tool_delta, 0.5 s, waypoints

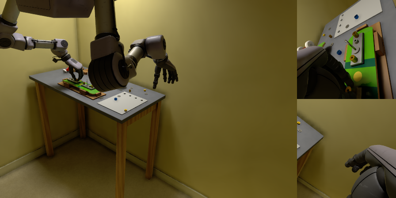R 91 342 916, 0 100 0, 57 0 82, 96, tips 15 -12 123, 26 105 124, 5 106 125, -16 106 122, -40 102 103. L -445 500 1296, 1 99 12, -100 0 8, 6, tips 16 -36 124, 21 -58 125, 5 -56 125, -12 -42 57, -28 -39 51. Base. Camera 1348, 4 43 90, 100 -8 0

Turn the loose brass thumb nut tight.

R500500500 L500498500487500400506t500503500i500497500m500497500r500501501l500500502
